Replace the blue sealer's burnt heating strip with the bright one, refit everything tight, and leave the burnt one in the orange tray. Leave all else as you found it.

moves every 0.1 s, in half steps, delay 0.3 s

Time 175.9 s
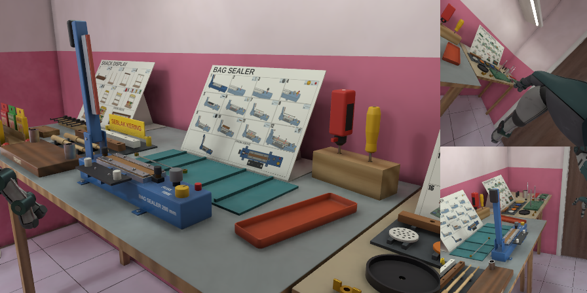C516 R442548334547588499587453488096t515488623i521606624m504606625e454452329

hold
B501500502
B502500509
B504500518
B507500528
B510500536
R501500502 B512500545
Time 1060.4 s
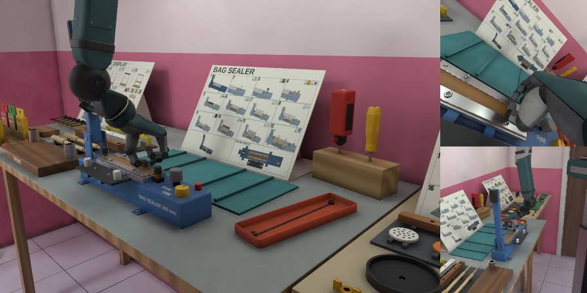C516 R459571452500600507582496558000t518536606i519555608m506543571e444431434

Rt501505497i501493496m500500497
Rt501506497
hold
Rt501507496i502492495m500501498
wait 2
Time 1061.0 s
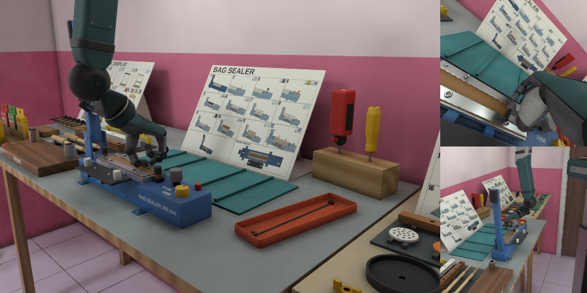C516 R459571452500600507582496558000t518536606i519555608m507544566e444431434

Rt501508496i500491495m500501498
hold
hold
Rt501504497i499496497m500499502
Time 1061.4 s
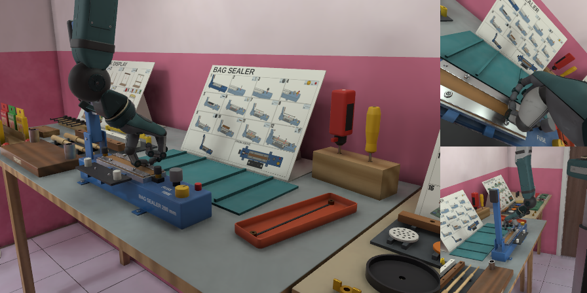C516 R459571452500600507582496557000t518536606i522555608m507545564e444431434

Rt499498500i500504500m500499503
Rt499497500i501505500m500499504
Rt497498500i503504500m500500503
Rt495499500i504501500m500500503
Rt494501500i504498500
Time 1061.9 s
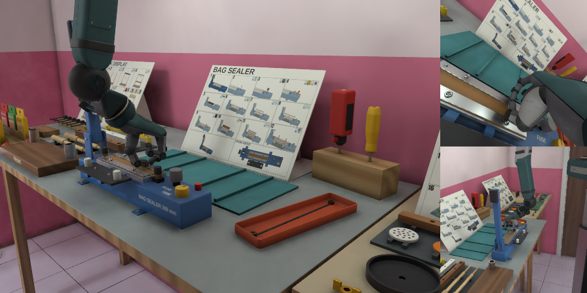C516 R459571452500600506582496558000t518536606i522555608m507544565e444431434

Rm500500502
Rt500504499i499495499
Rt505509498i496491497
Rt507511496i494489495m500500501
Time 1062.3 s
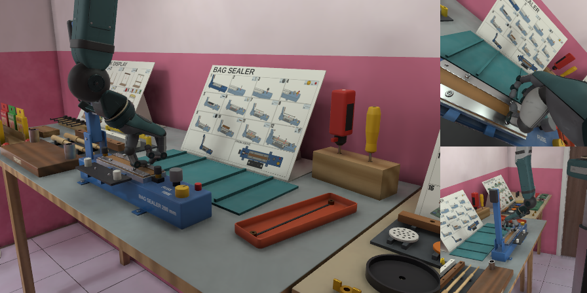C516 R459571452500600506582496558001t513535606i526558608m506544568e444432434

Rt507508497
Rt507508496
Ri495492495
Rt506509495
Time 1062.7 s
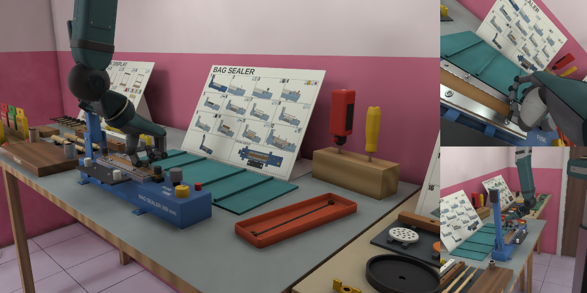C516 R459571452500600507582496558000t514538606i526553607m506544570e444432434

Rm500500501
Rt505509494
Rt505510494
Rt505510494
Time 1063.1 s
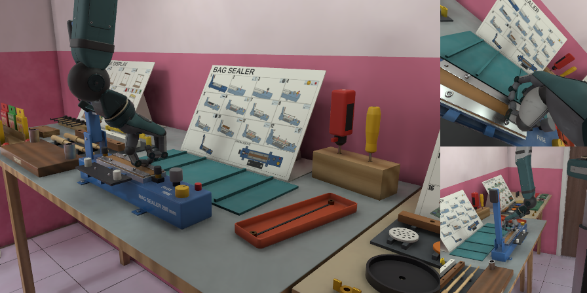C516 R459570452500600507582496558000t518537606i526553608m506544571e444431434

Rt505510494i495492495
Rt503498499i493503500
Rt503497499i493505500
Rt502496499i496505499
Rt498497500i500505500
Rt494499501i505503501
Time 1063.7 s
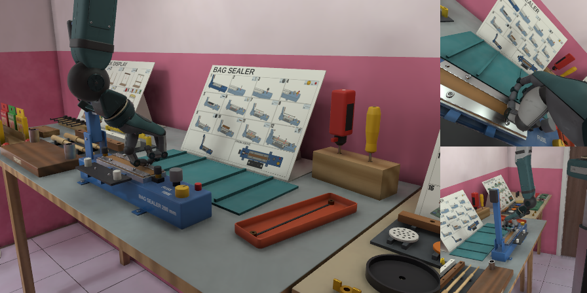C516 R459570453500600507582496558000t521537606i522555609m506544571e443431434

Rt490501500i508501501
R505498497t491501500i508500501
R500500500t495503500i503496500
Rt502507499i498492498
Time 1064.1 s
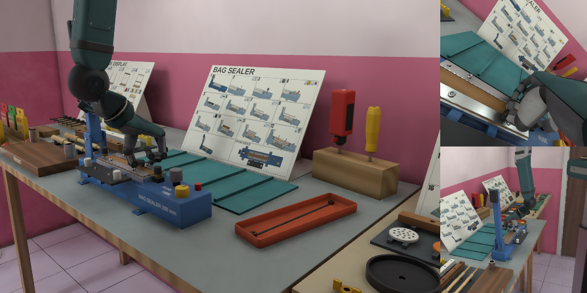C516 R458571453500600506581496558002t520534605i521557607m506544571e443432434

Rt506511497i494489496
R500500500t508509497i495491495
Ri495492495
hold
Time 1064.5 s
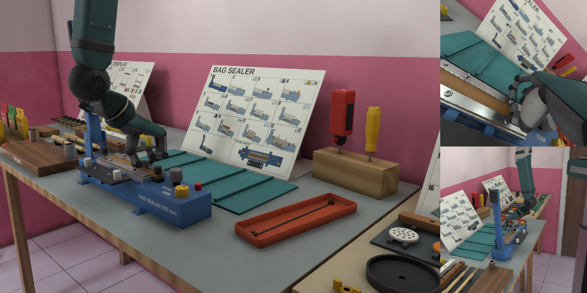C516 R459571452500600506582496557000t512537606i527554608m506544571e444432434

Rt507508495
Rt508508495
hold
hold
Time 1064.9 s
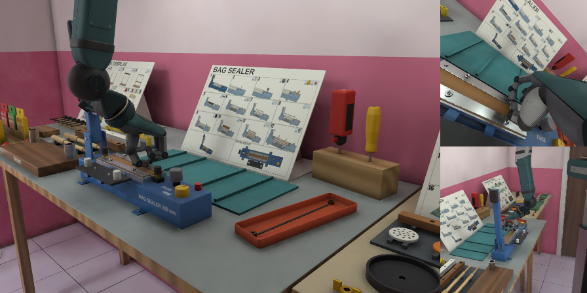C516 R459571452500600507582496558000t514538606i526553608m506544571e444431434

Rt509509494
hold
Rt507508495i494494496
Rt507504497i494498498
R500500500t508498499i494503499
Rt508496499i498505499
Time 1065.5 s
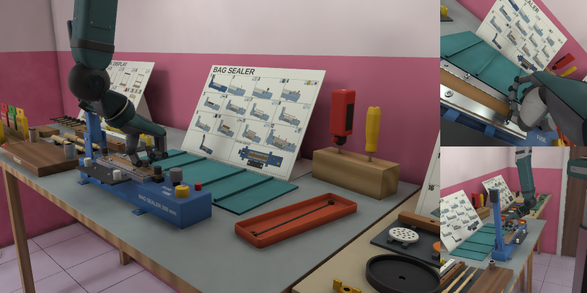C516 R459571452500600507582496558000t514538606i526553608m506544571e444432434

Ri500505500
Rt500497500i502503500
Rt497499500i503501500
Rt496500500i503500500
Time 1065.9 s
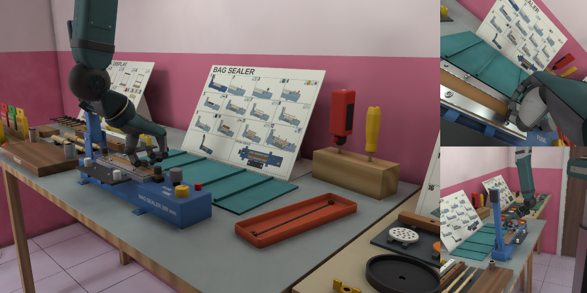C516 R459571452500600507582496558000t520536605i519556608m506544571e443431434

Rt501500500i499500500
Rt500499501i497501500m500500502
Rt499499501i496502500m500499503
Rt498498501i498503500
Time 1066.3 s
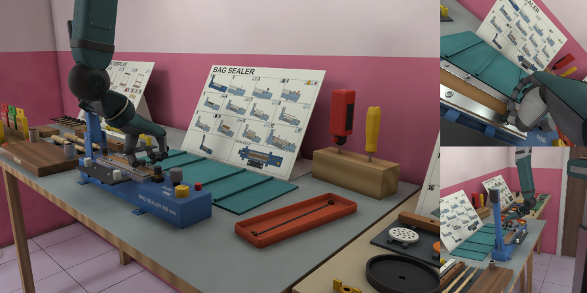C516 R459571452500600507582496558003t519534605i522559608m506544571e444431434

R494488507500496500500i499502500
R487470515499492498500
R470468530496482497500
R453478546494472496500
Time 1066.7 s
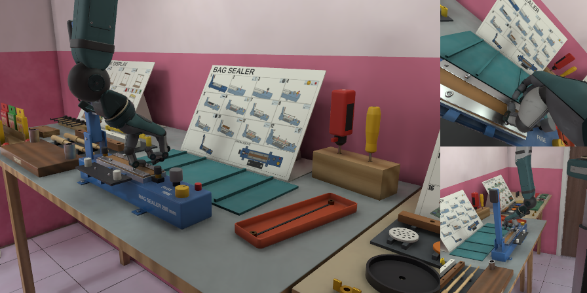C516 R459571452500600507582496558004t518533606i518561608m506543574e444431434

R443488558493468494500
R440490561495466494500
R446492554495470494500
R453492546496474495500
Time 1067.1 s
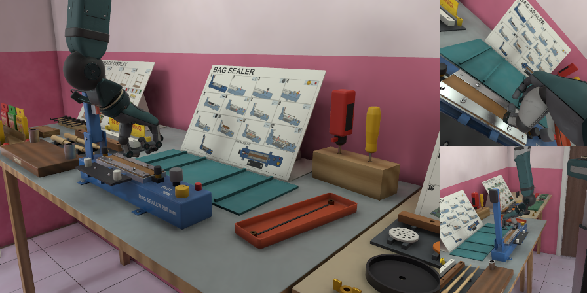C516 R454565458502600504574496567006t518532606i518562608m506543574e439426439

R469496532496482497500
R485498516499492498500
R495500504
hold
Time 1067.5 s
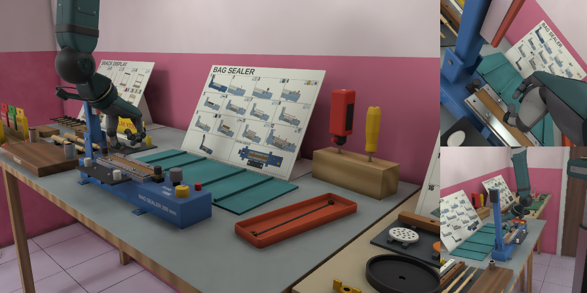C516 R443564468506600501558496581006t518532606i518562608m506543574e430424447

hold
hold
hold
R498500501
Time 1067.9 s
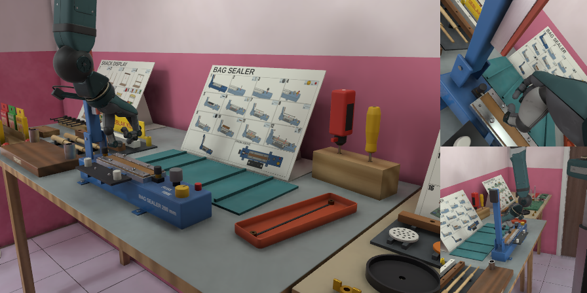C516 R442564470507600501555496583006t518532606i518562608m506543574e429424448

hold
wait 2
R500514500
R500530500
R500536500
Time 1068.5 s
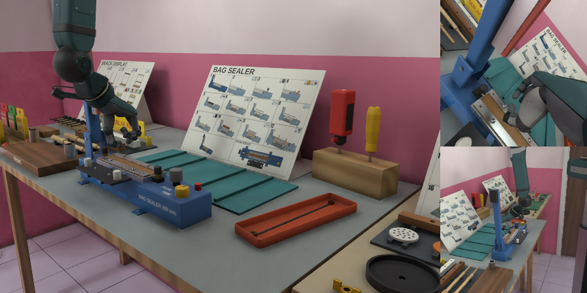C516 R441564470506600501555496583006t518532606i518562608m506543574e428424448

R501530497
R501516497
hold
hold
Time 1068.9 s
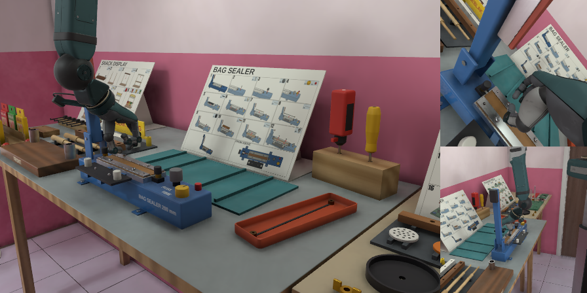C516 R441568470506600501555496583006t518532606i518562608m506543574e429429448

Rt500505500i501495500
hold
Ri500495500
Ri500495500
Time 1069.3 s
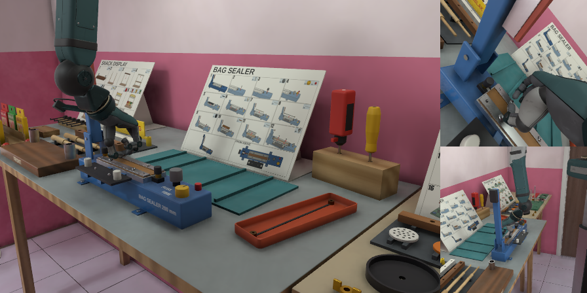C516 R441570470506600501555496583006t518532606i518562608m506543574e429431448

Rt500497500i500495500
Ri500499499
R500502500t500500498i500499498m500500499
Rt501504498i501497497m500500497
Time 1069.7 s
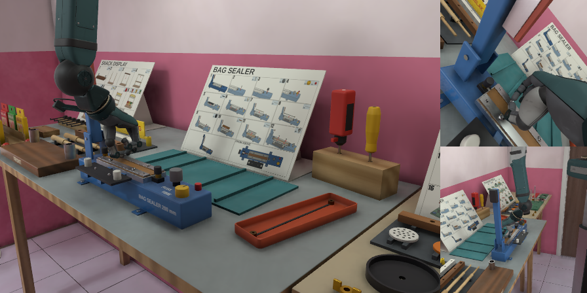C516 R441570470506600501555496583000t518536607i518556608m507543574e429431448

Rt501505497i501496497
Rt501503499i501497499m500500497
Rt500503499i501495498m500500497
Rm500500497
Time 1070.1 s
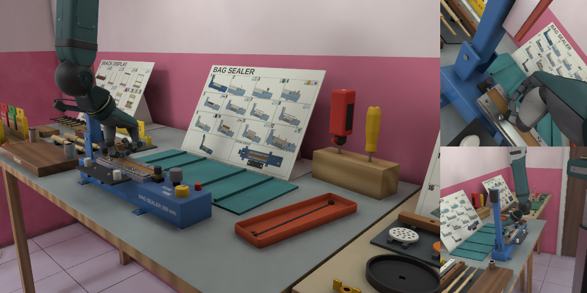C516 R442570470506600501555496583000t518536605i519555607m507543571e429431448

Rt500504499m500500497
Rm500500497
Rm500500497
Rm500500497
Ri501494497m500500497
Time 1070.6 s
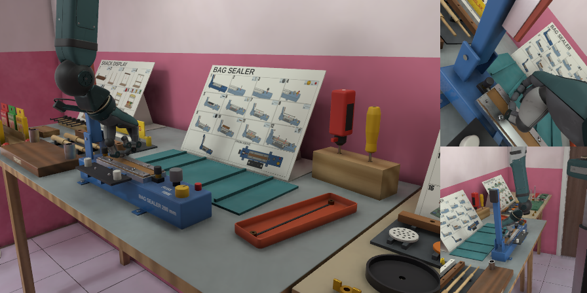C516 R442570470506600501555496583000t518536605i519555607m507543568e429431448

hold
hold
Rm500501499
hold
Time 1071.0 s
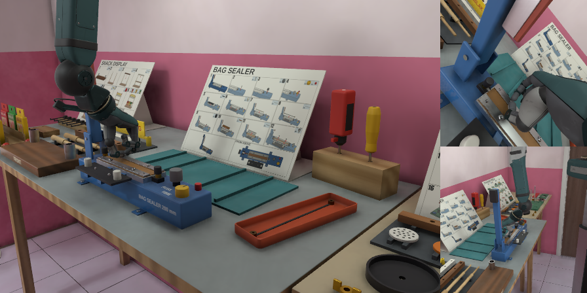C516 R442570470506600501555496583000t518536606i519555608m507543565e429431448

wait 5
Rt500503498i500498498m500500501
Rt500498500i500504500m500500502
Rt499497500i501505500m500500503
Rt496498500i504503500m500500503
Rt493500500i507500500m500500503
Rt492501500i507497500
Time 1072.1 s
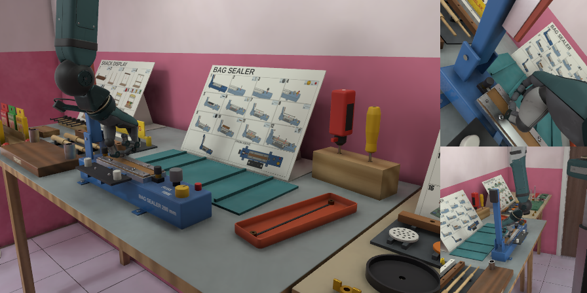C516 R441570470506600500555496583000t518536605i519557607m507544564e429431448

Rt494502500i504496500
Rt499504500i500495500m500500501
Rt504507499i497493498
Rt506509498i495492497m500500501
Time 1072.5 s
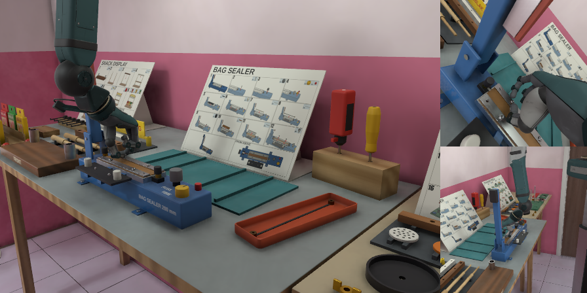C516 R441571470506600501555496583001t511535605i526558607m507544567e429431448

Rt506505498
Rm500500501
Rt506504497
hold
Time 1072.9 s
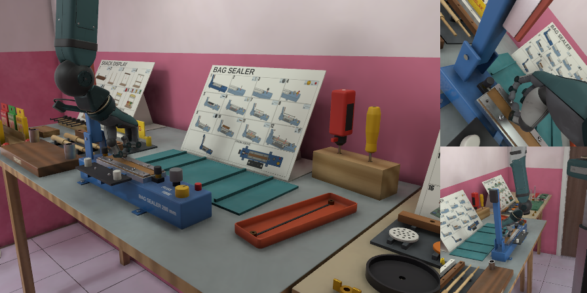C516 R442570470506600501555496583000t511539606i525552607m507544568e429431448

Rt506505497i497495497
Rt507505497
Ri497495497m500500501
Rt507506497
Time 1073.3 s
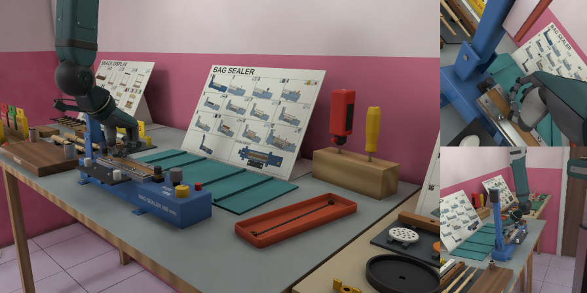C516 R442570470506600501555496583000t513538606i524553607m507544569e429431448

hold
Rt503499500i499502500
Rt502498499i499505499
Rt501497499
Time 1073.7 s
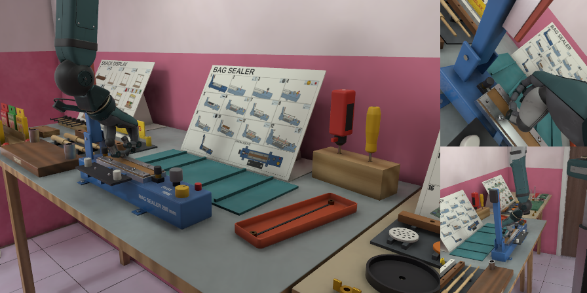C516 R441570470506600501555496583000t517537606i519554608m507544570e429431448

R500500500t498498500i502503500
Rt493499500i505501500
Rt490501500i509498500
Rt490502500i507497500
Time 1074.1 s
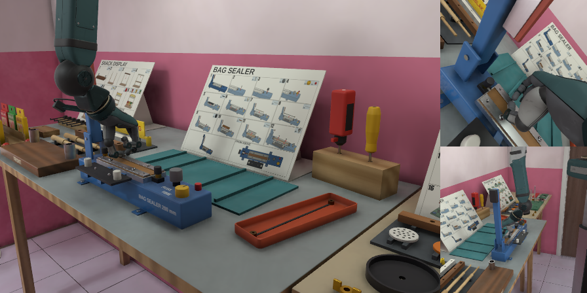C516 R441570470506600501555496583001t520535605i518558607m507544570e429431448

Rt495503500i503495500
Rt502506499i498493498
Rt506508498i495491497
Rt507506498
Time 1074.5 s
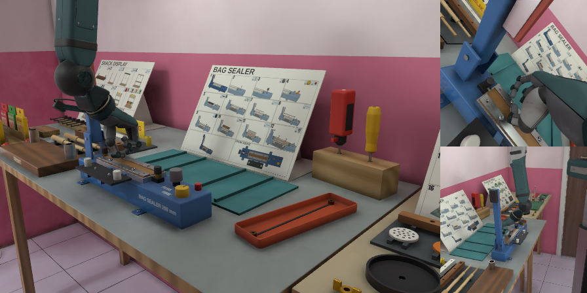C516 R441570470506600501555496583001t510535605i526558608m507544570e429431448

hold
Rt506505498
Rt506506497i497494496
Rt506506497i496495496
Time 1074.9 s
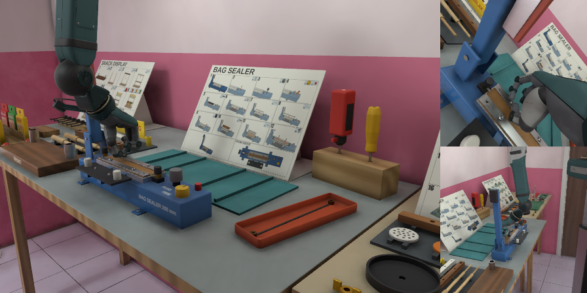C516 R441570470506600501555496583000t511538606i525553608m507544570e429431448

Rt506506496
Rt506506496
Rt506507496i498494496
hold
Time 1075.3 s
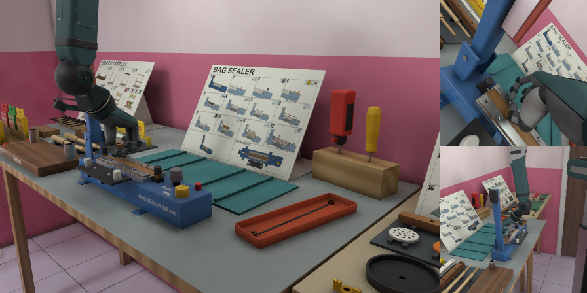C516 R442570470506600501555496583000t514537606i523554608m507544570e429431448

Rt503500500i499500499
Rt502498500i500503499
Rt502497500i500505500
Rt499497500i500504500
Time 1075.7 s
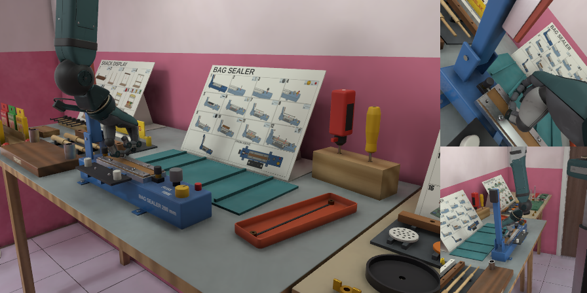C516 R441570470506600501555496583000t518536606i519555608m507544570e429431448

Rt495498500i504502500
Rt491500500i507498500
R500500500t490502500i508496500
Rt494503500i505496500
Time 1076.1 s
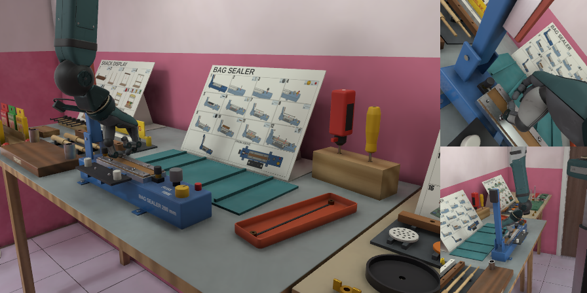C516 R441570470506600501555496583003t520534605i519559608m507544570e429431448

Rt499505499i500494498
Rt504508498i496492497
Rt506509498i495491497
Rt506505499i496494498
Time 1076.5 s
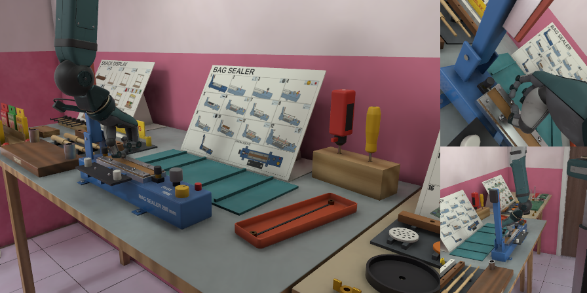C516 R441570470506600501555496583000t509535606i527557608m507544570e429431448

hold
Rt506505497i496495496
Rt506506497
Rt506506496
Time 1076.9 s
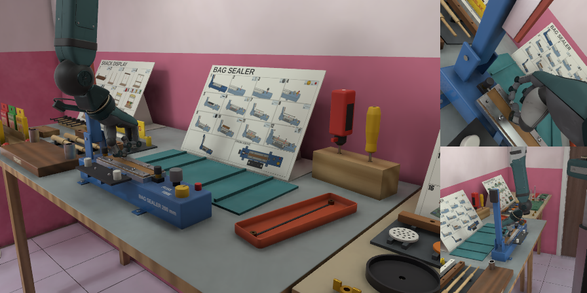C516 R441570470507600501555496583000t511538606i525553608m507544570e429431448

Rt506506496i498494496
Rt506507496i498494496
hold
hold
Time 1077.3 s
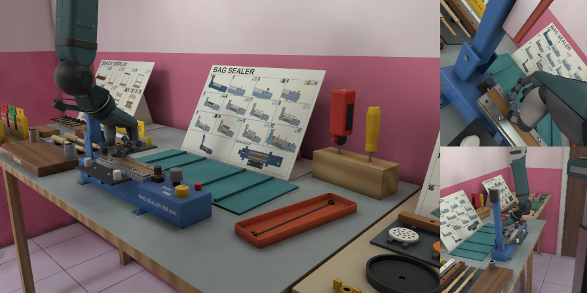C516 R441570470506600501555496583000t514537607i522555609m507544570e429431448

Rt502499500i499501499
Rt502497499i499504499
Ri499505499
Rt497498500i502503500
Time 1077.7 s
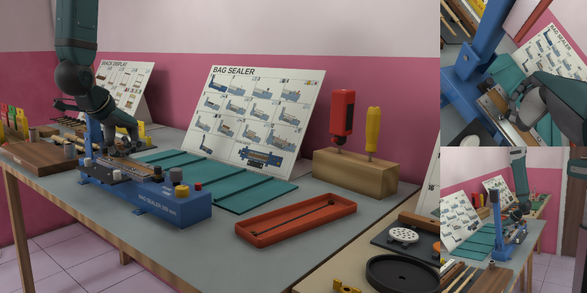C516 R441570470506600501555496583000t518536606i519555609m507544570e429431448

Rt492500500i506500500
Rt490501501i509497500
Rt492502500i507496500
Rt497504500i502495499
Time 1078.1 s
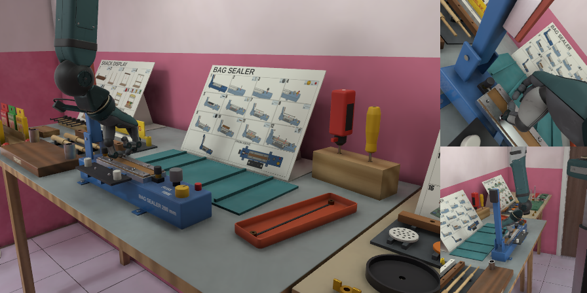C516 R441570470506600501555496583003t519534605i519559608m507544570e429431448

Rt502507499i497493498
Rt506509498i495491497
Rt506506498
Rt506505498i496495497
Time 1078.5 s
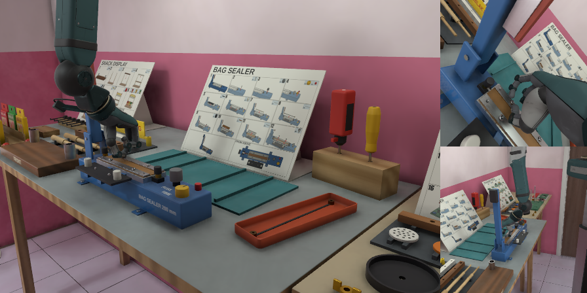C516 R441570470506600501555496583000t509536606i527556608m507544570e429431448

Rt507505497
hold
Rt506506496i497494496
Rt506506496i497494496
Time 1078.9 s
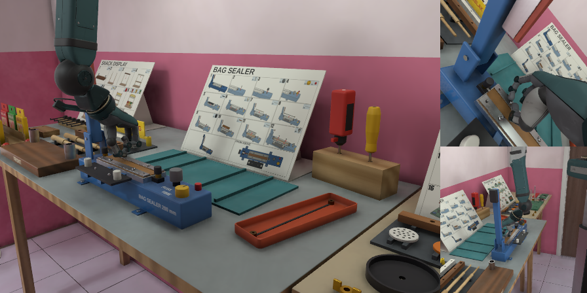C516 R442570470506600501555496583000t511538606i525553608m507544570e429431448

hold
Rt506507496
hold
Rt503499499i499500499
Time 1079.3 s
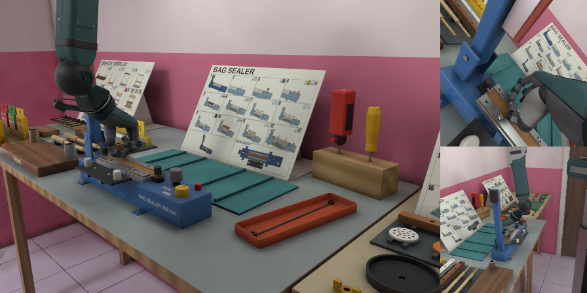C516 R441570470506600501555496583000t515537606i522555608m507544570e429431448

Rt502498499i499503499
Rt502497499i499505499
Rt499498500i501504500
Rt494499501i505502500
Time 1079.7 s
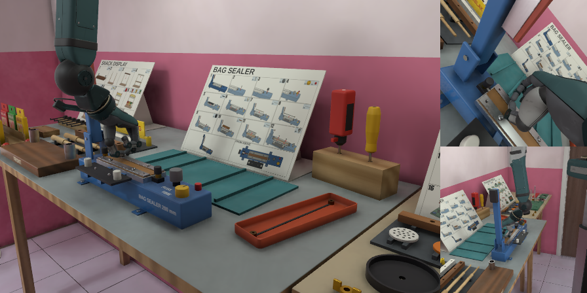C516 R442570470506600501555496583000t518536606i519555608m507544570e429431448

Rt490501501i508498500
Rt490502501i508496500
Rt495503500i504495500
Rt501505499i499494499
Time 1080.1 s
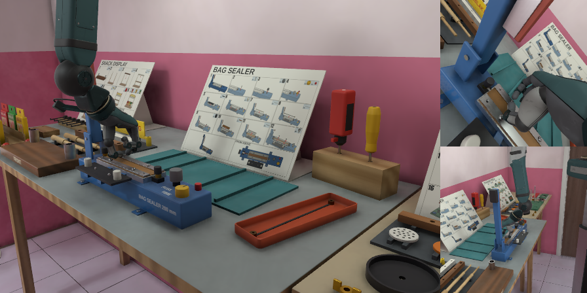C516 R441570470506600501555496583003t517534605i522560608m507544570e429431448

Rt505508498i495492497
Rt506508498i495492497
Rt505505498i496494497
Rt506505498
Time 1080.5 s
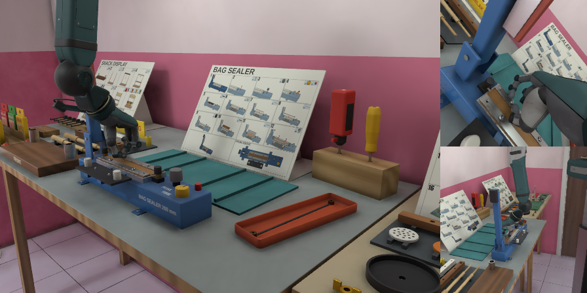C516 R441570470506600501555496583000t510537606i527555608m507544570e429431448

Rt506505497i497494496
Rt506506497i497494496
Rt506506496
Ri497494496
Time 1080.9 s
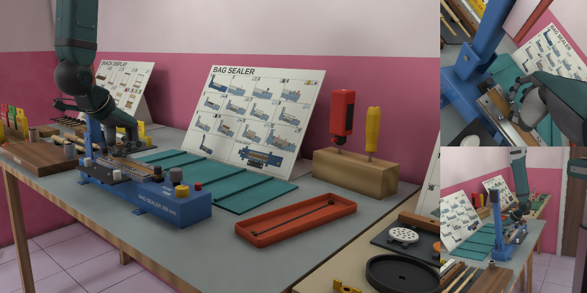C516 R441570470506600501555496583000t513537607i524554608m507544570e429431448

Rt506507496i497494496
hold
hold
Rt501498500i499502499
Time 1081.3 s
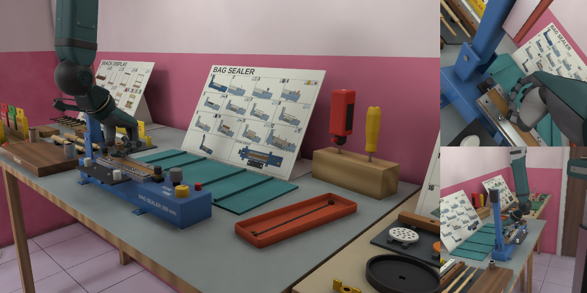C516 R441570470506600501555496583000t516537606i522554609m507544570e429431448

Rt501497499i499505499
Ri500505499
Rt496498500i503503500
Rt492500501i507499500
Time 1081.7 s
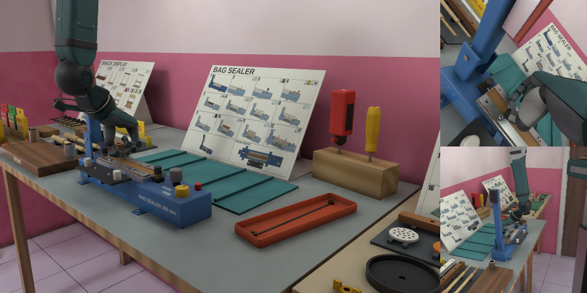C516 R441570470506600501555496583000t519536606i519555608m507544570e429431448

Rt490501501i509497500
Rt493502500i506496500
Rt498504499i501495499
Rt503507498i496492497
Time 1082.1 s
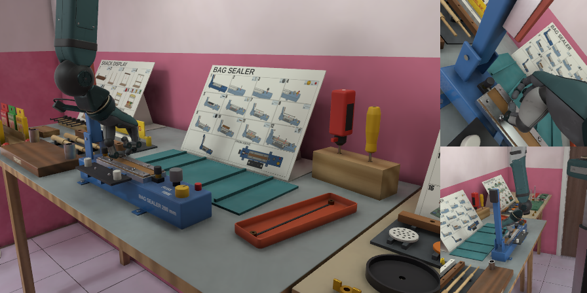C516 R441570470506600501555496583002t514534606i523559608m507544570e429431448

Rt506509498i495491497
Rt506506499i496494498
hold
hold
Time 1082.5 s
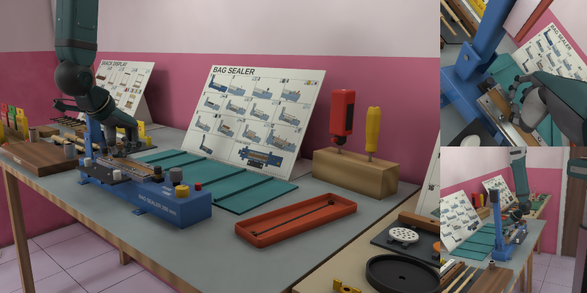C516 R441570470506600501555496583000t510538605i526554607m507544570e429431448

Rt506505497
Rt507505497i497494496
hold
Rt508506496i497494495
